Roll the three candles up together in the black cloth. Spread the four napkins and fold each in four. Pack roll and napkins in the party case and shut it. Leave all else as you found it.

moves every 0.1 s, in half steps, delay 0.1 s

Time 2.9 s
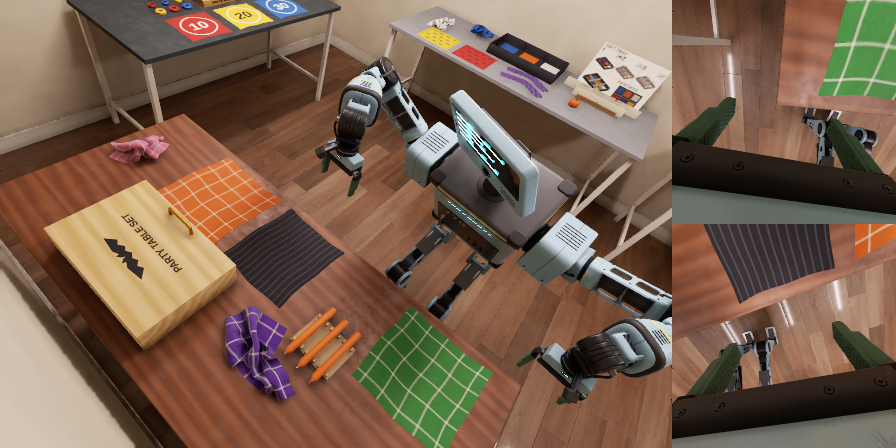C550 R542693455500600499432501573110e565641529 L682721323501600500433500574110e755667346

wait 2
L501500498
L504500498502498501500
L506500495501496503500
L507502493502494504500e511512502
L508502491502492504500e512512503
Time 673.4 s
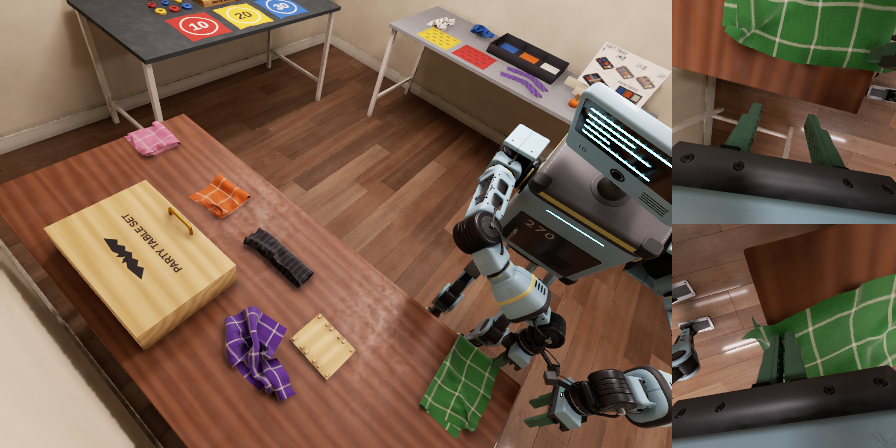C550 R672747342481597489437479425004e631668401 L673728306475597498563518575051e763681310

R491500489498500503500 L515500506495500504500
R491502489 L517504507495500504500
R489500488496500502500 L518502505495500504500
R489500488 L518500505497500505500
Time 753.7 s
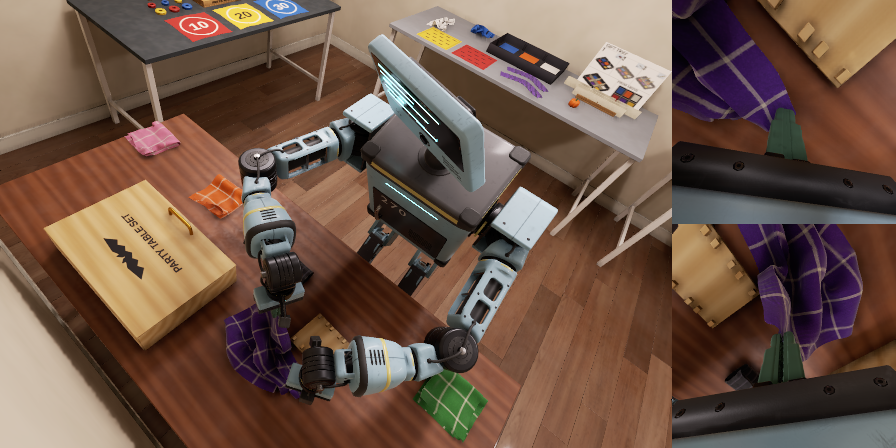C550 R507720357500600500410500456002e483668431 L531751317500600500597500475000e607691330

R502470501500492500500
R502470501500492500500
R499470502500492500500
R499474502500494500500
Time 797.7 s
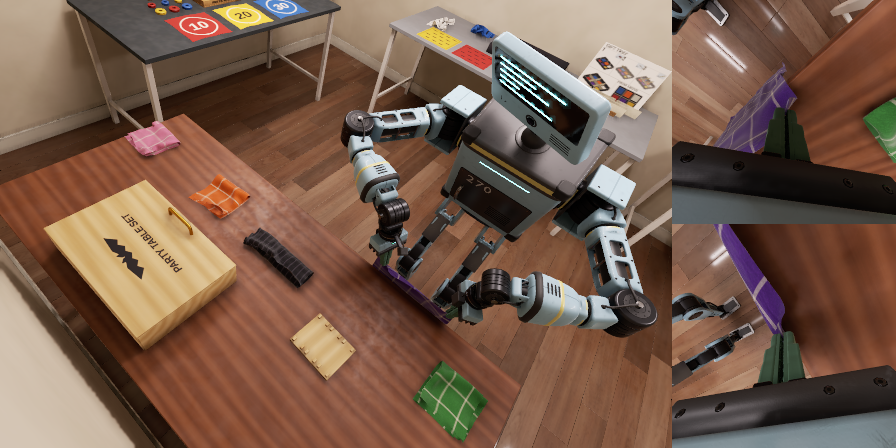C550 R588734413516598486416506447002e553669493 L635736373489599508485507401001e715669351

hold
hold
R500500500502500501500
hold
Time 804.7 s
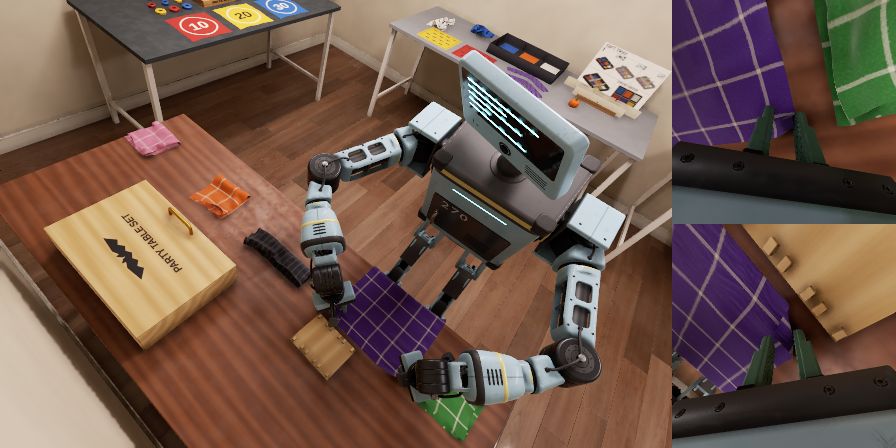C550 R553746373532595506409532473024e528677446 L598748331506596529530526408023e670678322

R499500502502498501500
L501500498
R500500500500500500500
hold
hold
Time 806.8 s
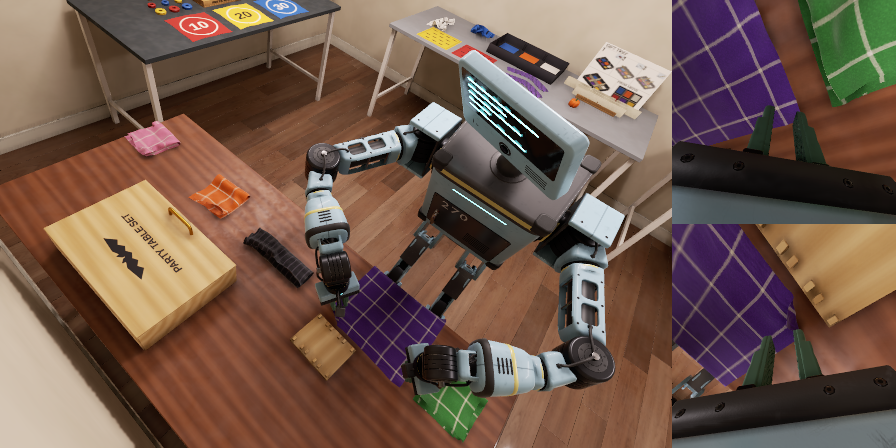C550 R552737374523597502409523466024e526671449 L598739330503598520515519403023e672672320

R501470506498490511500 L498472506489520505500
R503470507498488511500 L498472506492520504500
R501474506497490508500 L498476506493516503500e503500499
R501478506497492508500 L499482504494510501500e502516501
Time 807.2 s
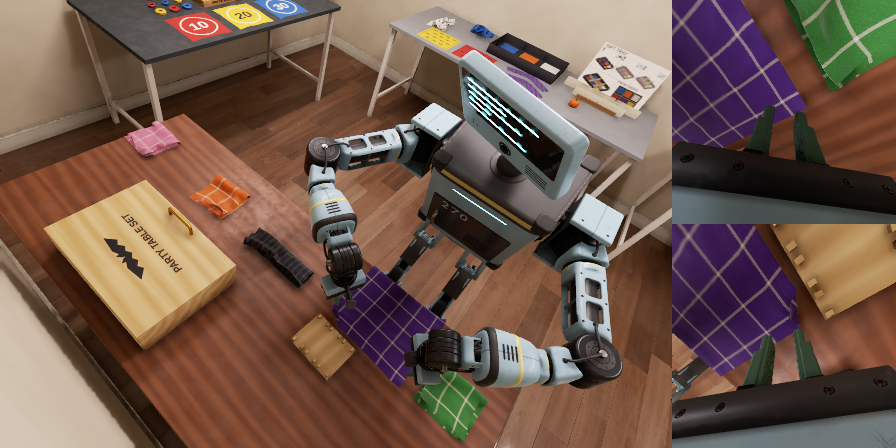C550 R552730376516599501410514458024e525667450 L597732332502599512499512401023e673668319

R502484504498494506500 L501490503497506501500e502512501
R502490501499496504500 L500494500e501490498
R500496500
hold
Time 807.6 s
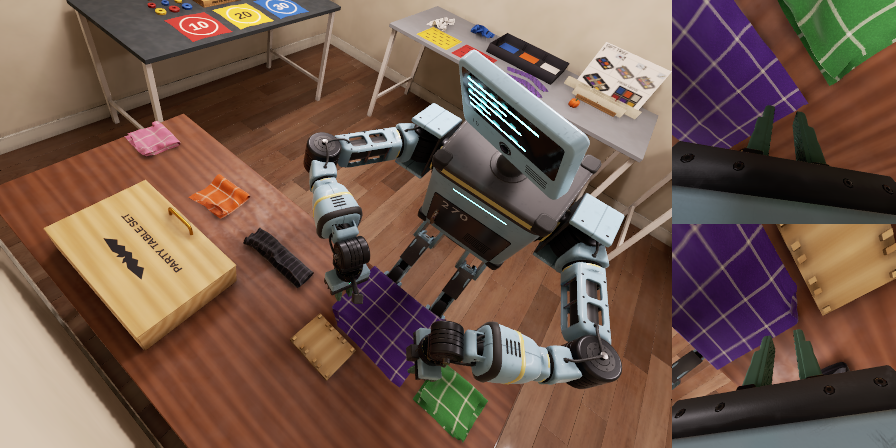C550 R553726376511599500412509454024e525664451 L597729332502600510494510401023e673669319

L500500500499500502500
hold
L500500500500500500500
L500500500 B499500499
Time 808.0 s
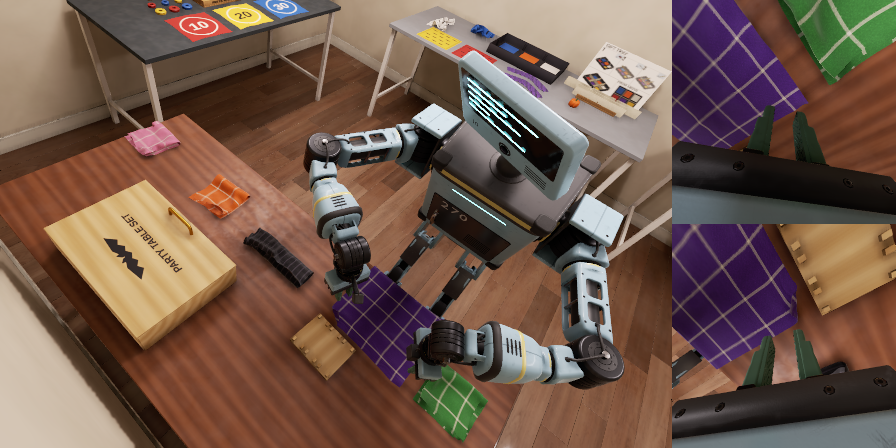C550 R553726376511599500412509454024e525664451 L597729332501600509494509401023e673668319

B497501492
B493504480
B488507465
B483509452
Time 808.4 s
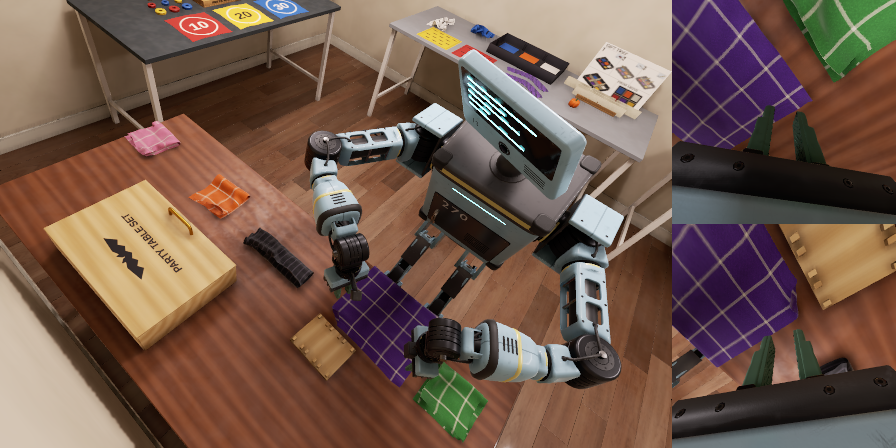C550 R552727382511599499410510457024e528664460 L594729336502600509490509401023e669668320

B480511441
B477513433
B476515428
B475515427
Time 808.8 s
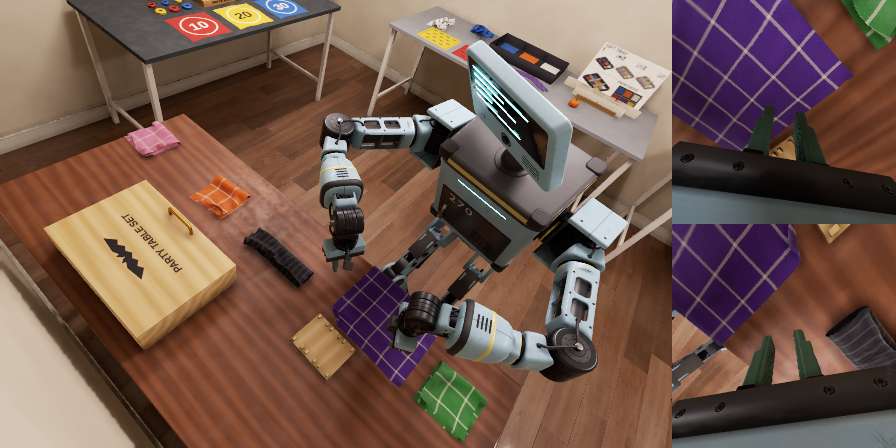C550 R550726403511599498404510472024e538664481 L586729351503600509475509404023e658668323

B476514430
B478513435
B481512442
B485509453
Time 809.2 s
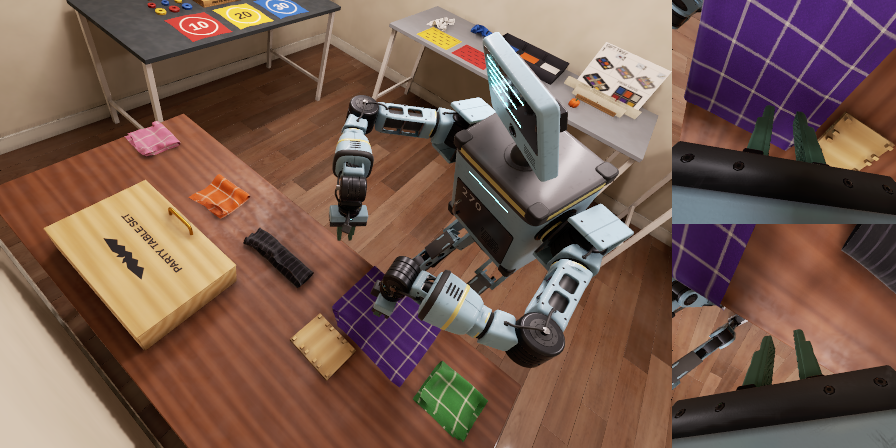C550 R555726434510599495401509495024e563664515 L577729375505600508453509412023e639668331

B489506466
B493503480
hold
hold
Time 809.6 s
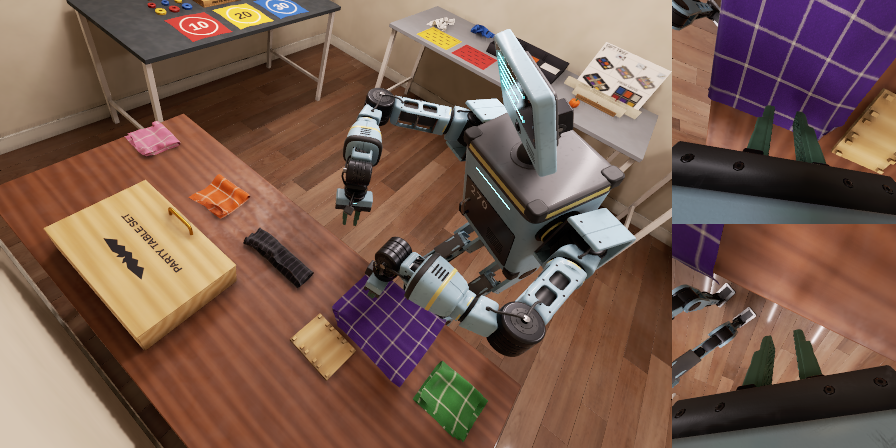C550 R559726445509599494401509504024e571664523 L575729384506600507445509417023e634668335

hold
R500500500
hold
hold
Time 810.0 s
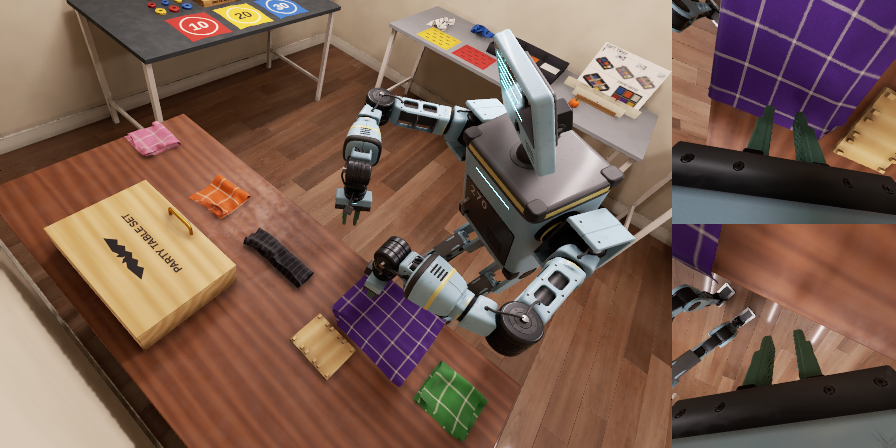C550 R558726444509599494401510504024e571664523 L575729384506600507445509417023e634668335

hold
R501502498499498502532 L498500499500496500514
R504502498498494506500 L497500498500492500500
R509504497496490509500 L495500497498486499500
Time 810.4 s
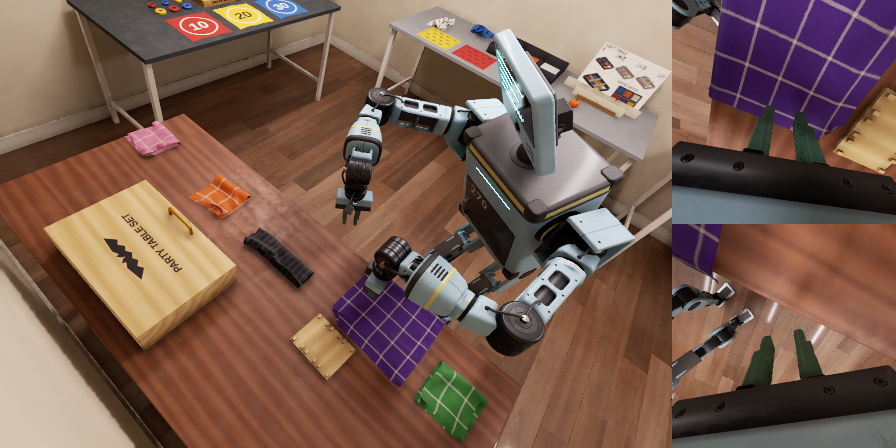C550 R559726444509599494400509503032e571664523 L575729384506600508446509416028e634668335

R512506496495486514500 L493502496498480499500
R515510496493484517500 L492502494497474501500
R517510492492482519500 L490502493497470501500
R519508493493480522500 L488500492497468501500
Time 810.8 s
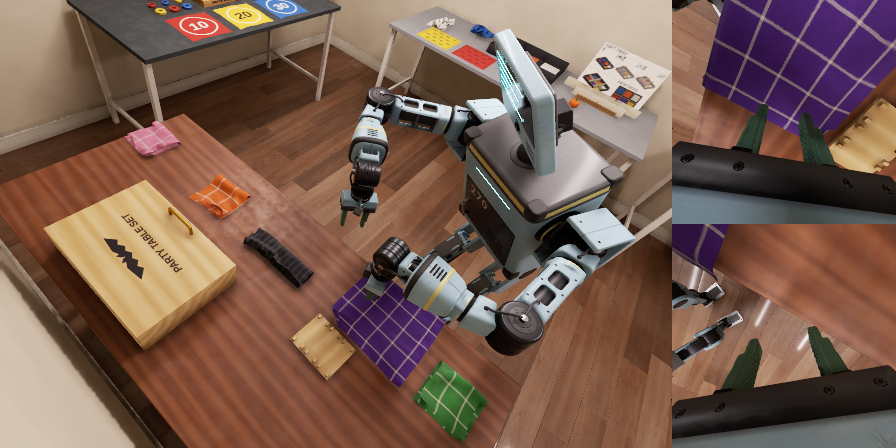C550 R561728444499600491400499494056e571664525 L574730383505600507459508409037e634669335

R520508492493478522500 L488500492497468501500
R520510492491478520500 L490500493497468501500
R519510493491478520500 L490502493498468499500
R517510492493480522500 L488502492498468499500
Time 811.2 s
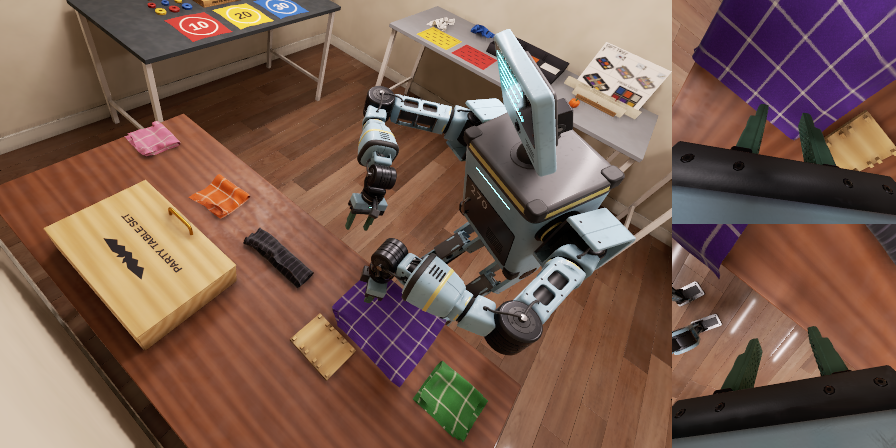C550 R565730442486598484404482479056e572665528 L571730381503600506482506402037e634669335

R518508491493480522500 L488502492497468501500e499494502
R520508492494478520500 L488502492497468501500e499492502
R520508492494478520500 L488500492497468501500
R520510492491480520500 L490502493497470501500
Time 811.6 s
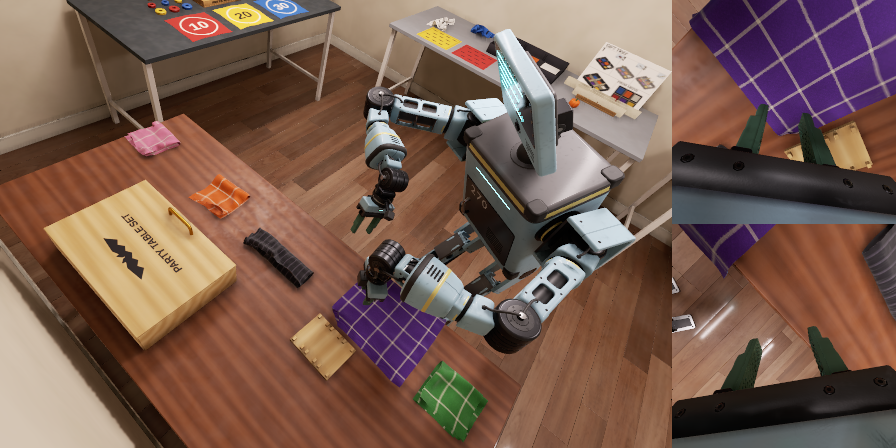C550 R570732440472592474414464464056e573668530 L569730379502600504509504401037e633668336

R520508492491480520500e503508507 L488502492497470501500
R520508492493480522500 L488502492498468499500
R521506490493478522500 L490500493498468499500
R523508491491478520500 L490502493497468501500
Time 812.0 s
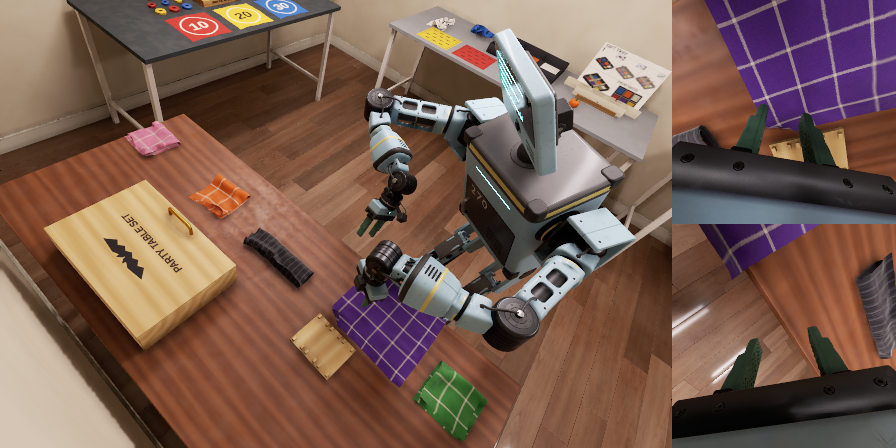C550 R574734438462585463427448455056e573670531 L566730378501600503532502405037e632668337

R521508490491478520500 L488502492497468501500
R521508490493480522500 L490502493497468501500
R521508490491482520500 L490500493497468501500
R521508490490484518500 L490502493498468499500
